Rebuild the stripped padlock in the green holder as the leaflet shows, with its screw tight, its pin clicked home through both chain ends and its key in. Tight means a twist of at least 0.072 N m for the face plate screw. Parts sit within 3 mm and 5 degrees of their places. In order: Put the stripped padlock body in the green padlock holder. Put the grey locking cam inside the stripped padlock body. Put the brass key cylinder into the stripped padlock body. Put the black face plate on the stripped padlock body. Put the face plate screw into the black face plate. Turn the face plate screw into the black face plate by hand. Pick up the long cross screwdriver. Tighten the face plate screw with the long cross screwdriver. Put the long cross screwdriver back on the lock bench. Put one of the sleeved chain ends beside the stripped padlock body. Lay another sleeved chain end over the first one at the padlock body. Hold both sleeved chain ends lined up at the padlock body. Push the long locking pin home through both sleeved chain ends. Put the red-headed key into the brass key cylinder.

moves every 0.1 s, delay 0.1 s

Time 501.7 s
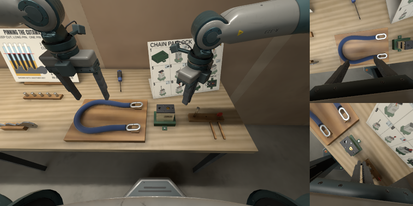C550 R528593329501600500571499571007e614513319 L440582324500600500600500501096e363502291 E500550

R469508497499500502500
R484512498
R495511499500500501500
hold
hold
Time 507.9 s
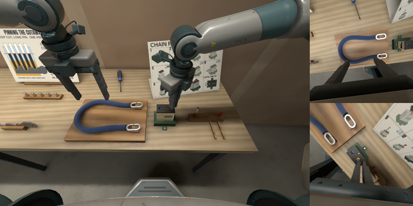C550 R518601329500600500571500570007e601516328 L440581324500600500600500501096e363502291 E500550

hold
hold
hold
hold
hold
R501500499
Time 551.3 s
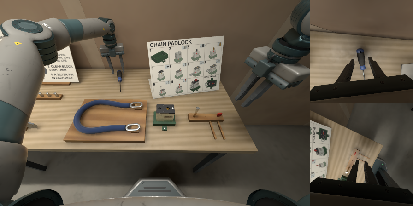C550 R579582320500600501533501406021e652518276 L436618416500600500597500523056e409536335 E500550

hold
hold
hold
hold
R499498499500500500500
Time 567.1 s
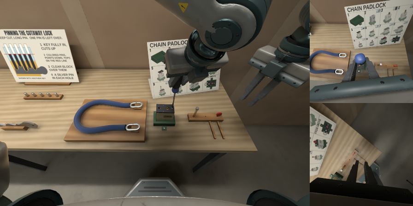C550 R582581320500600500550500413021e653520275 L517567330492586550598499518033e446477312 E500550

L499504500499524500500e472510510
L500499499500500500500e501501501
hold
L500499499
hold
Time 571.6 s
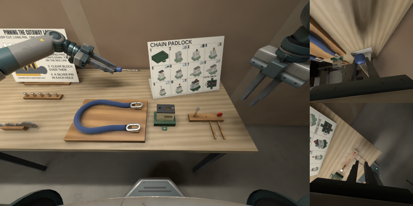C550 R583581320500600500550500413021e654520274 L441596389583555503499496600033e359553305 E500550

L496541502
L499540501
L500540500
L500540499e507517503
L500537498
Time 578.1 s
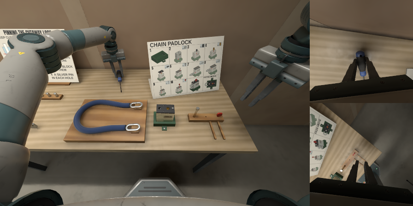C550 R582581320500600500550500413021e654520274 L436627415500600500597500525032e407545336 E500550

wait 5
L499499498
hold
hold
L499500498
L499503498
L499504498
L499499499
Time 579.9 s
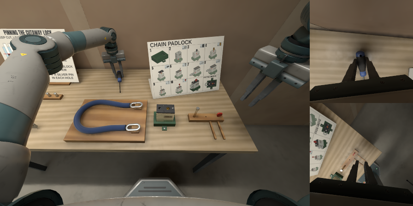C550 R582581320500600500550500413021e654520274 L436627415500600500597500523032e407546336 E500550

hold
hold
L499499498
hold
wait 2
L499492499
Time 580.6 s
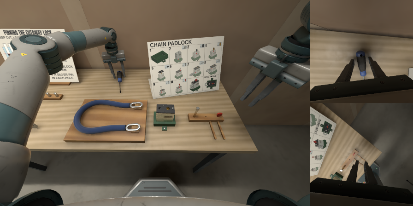C550 R582581320500600500550500413021e654520274 L436627415500600500597500523056e407546336 E500550

L499484499
L500473499
L500467497
L503464488500496499500
L506466476500492499500
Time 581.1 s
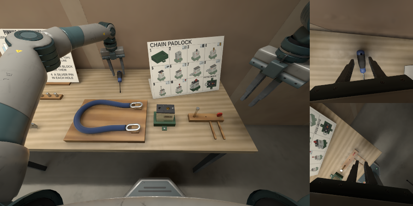C550 R582581320500600500550500413021e654520274 L436620415500600500597500523056e406542335 E500550

L512474460500485499500
L516484446500480499503
L519493436499476498500e462481480
L520496433499475497500e465483480
L521497432498475497500e471483481
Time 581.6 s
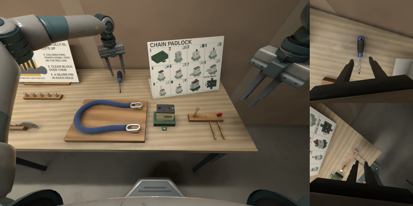C550 R583581320500600500550500413021e654520274 L441611399501600501590499544059e393532328 E500550

L521497432498475497500
L522497432498475498500
L521496432498475498500
L521496432498475498500e486487487
L521496433498475497500e491486489
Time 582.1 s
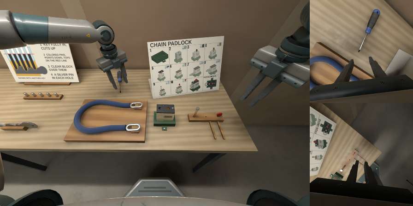C550 R583581320500600500550500413021e654520274 L451609371503600501568497573059e381524320 E500550

L522497433497475497500e494486491
L522497433497475497500
L521497432497474498500
L521497432497474498500
L521496433497475498500e509484500
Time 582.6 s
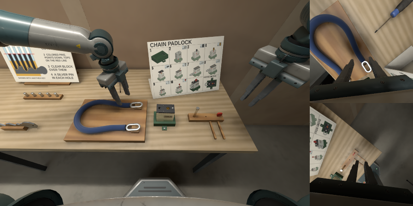C550 R582581320500600500550500413021e654520274 L460608344506600501537497593059e378518316 E500550

L521497434497476498500e513483502
L519500439497477498500e516484504
L517505447498480498500e517492508
L512513464498487498500e514502510
L506518481
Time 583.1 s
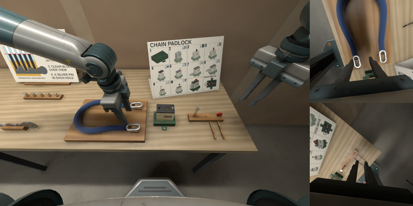C550 R582581320500600500550500413021e654520274 L469608318508600501503498600059e383511317 E500550

L501516493
hold
L499502498
hold
hold
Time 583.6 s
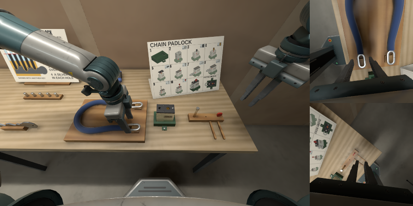C550 R582581320500600500550500413021e654520274 L470613313509600500497500600059e386514319 E500550

L500506499
L499513499
L499518499
L498518499
L499512499
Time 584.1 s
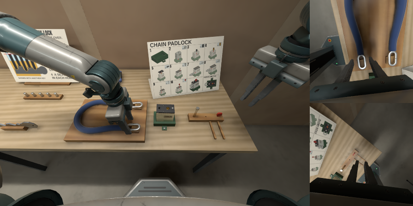C550 R582581320500600500550500413021e654520274 L470616313509600500497500600059e386517321 E500550

hold
hold
L499500499500500500460
L499500499500500500460
L499500499500500500460
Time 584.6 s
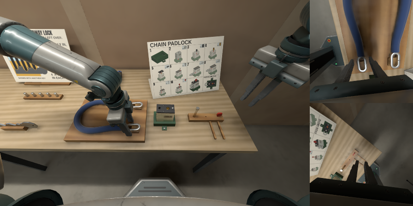C550 R582581320500600500550500413021e654520274 L470620313509600500498500600058e386519322 E500550

L499499499500500500490
L499499499500500500490
L499499499500500500490
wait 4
L499495499
L501491501500500501500
L509491510500500502500e515491505
L518495521500501504500e530490512
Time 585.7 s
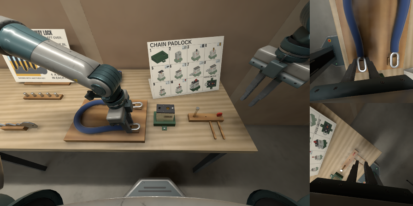C550 R582581320500600500550500413021e654520274 L470618313509600500497500600036e386519322 E500550

L526499530500501505500
L529500533501502506500
L528500530501502505500
L525501524501502504500
L521503515
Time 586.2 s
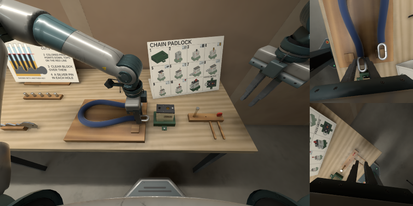C550 R582581320500600500550500413021e654520274 L481618325501600499500501600036e401516328 E500550

L517503507501500501500
L511502502
hold
hold
L500499499
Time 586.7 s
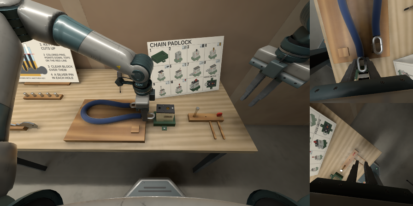C550 R582581320500600500550500413021e654520274 L486619328499600500500500600036e410517331 E500550

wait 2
L501499499
L502498500500501499500
L504497500
L505497500
L506498499
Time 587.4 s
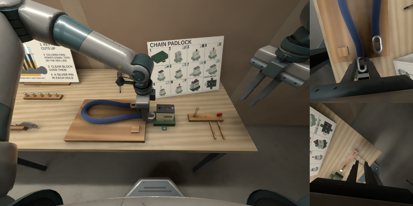C550 R582581320500600500550500413021e654520274 L487619329500600500500500600036e410517331 E500550

L507499499
L507499499
L507499499
L507499499
L507499499
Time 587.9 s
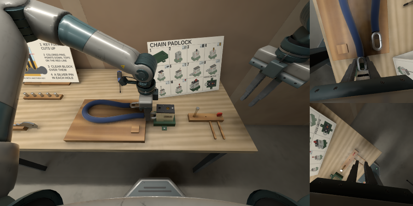C550 R582581320500600500550500413021e654520274 L490619329500600500501500600036e413517332 E500550

L507499499
L507499499
L507498499e508498501
L507498499
L507498499
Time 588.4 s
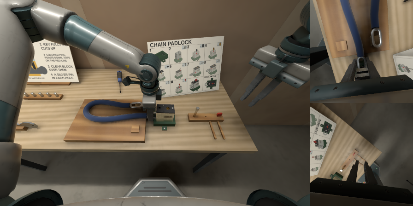C550 R582581320500600500550500413021e654520274 L493619329500600500501500600036e416517333 E500550

L507499499
L505499499
L503499499
hold
hold
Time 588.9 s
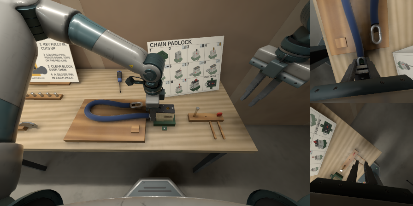C550 R582581320500600500550500413021e654520274 L496619329500600500501500600036e419517333 E500550

hold
L500499499500500500518
hold
hold
hold
hold
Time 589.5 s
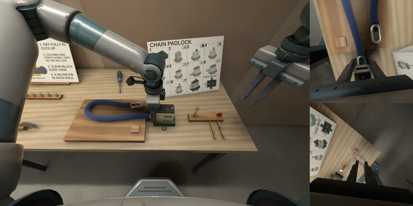C550 R582581320500600500550500413021e654520274 L496619329500600500501500600054e419517334 E500550

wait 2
L495492499
L490484500500500499500
L484477504
L478476510500500498500
L469479520500499497500
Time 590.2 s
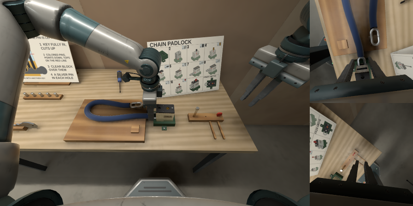C550 R582581320500600500550500413021e653520274 L493614330501600500501500600054e415515332 E500550

L460484526500499495505e448501483
L455488531500499495500
L454491530500499495500
L461497526500499496500
L469504520500499497500
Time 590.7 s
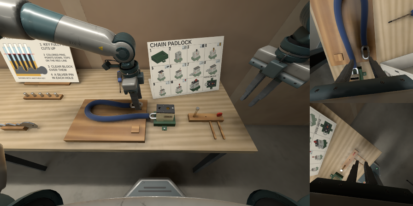C550 R582581320500600500550500413021e654520274 L477608341507600500499500600059e394515325 E500550

L482511512
L491515505
L498512501
hold
hold
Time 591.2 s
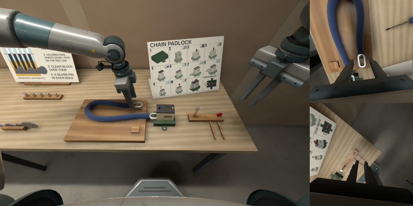C550 R582581320500600500550500413021e654520274 L471613345509600500499500600059e386520322 E500550

hold
L499506499
L498513500
L498518500500499499500
L498517501e501509503
L499511500
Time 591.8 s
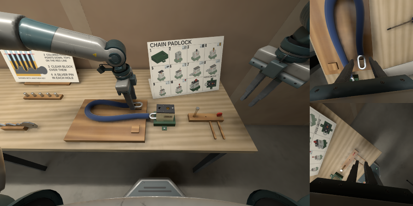C550 R582581320500600500550500413021e654520274 L470617346509600500499500600059e386523323 E500550

L500505500501500500500
L500501499
L500500499501500500460
L499500499500500500460
L499499499500500500460
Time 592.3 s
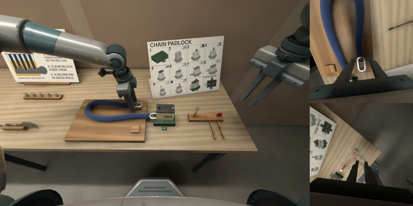C550 R582581320500600500550500413021e654520274 L470620346510600501498500600059e387524323 E500550

L499499499500500500464
L499499499
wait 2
L499490499
L499480499
L499468499
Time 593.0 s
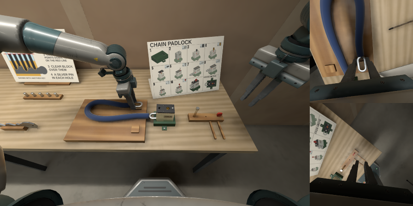C550 R582581320500600500550500413021e654520274 L470619346510600500498500600036e387523323 E500550

L500463496500499500500
L506467486500496501500
L511475475499493503500e513477499
L516486465499490504500e522478504
L518493461499488504500e526480506
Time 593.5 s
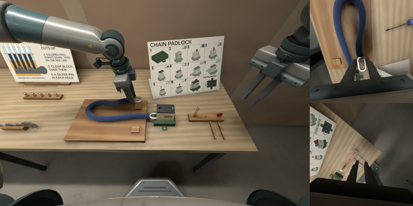C550 R583581320500600500550500413021e654520274 L472607342509600501494500600036e387516321 E500550

L519497459499488504500e529483507
L518498459499488504500e532483507
L518499458499488504500
L517500462499490504500
L513504481499500503500
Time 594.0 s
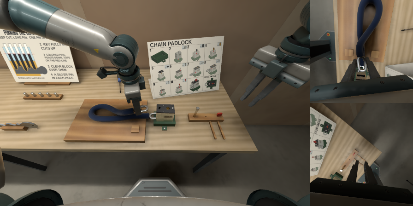C550 R582581320500600500550500413021e654520274 L480606326503600501477500597036e399507323 E500550

L509508502499511502500
L505511518499520500500
L503512523499522500500
L504510518500518500500
L507506511500511500500e510507506
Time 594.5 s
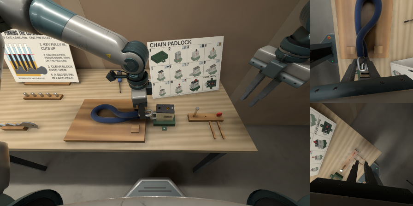C550 R582581320500600500550500413021e654520274 L484609326500600499491501600036e405511327 E500550

L507502503501505500500
hold
hold
hold
L499499500
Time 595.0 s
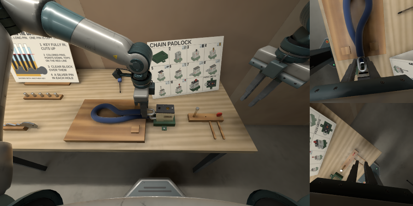C550 R582581320500600500550500413021e654520274 L486611329500600500501500600036e408512329 E500550

hold
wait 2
L500498499
L501498499501501500500
L503497500
L505498499
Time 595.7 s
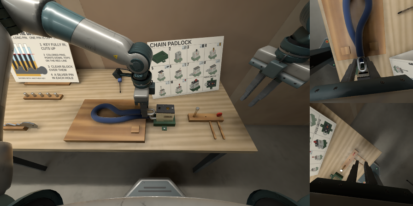C550 R582581320500600500550500413021e654520274 L487611329500600500501500600036e408512329 E500550

L506498499
L506499499
L506498499
L506498499
L506498498
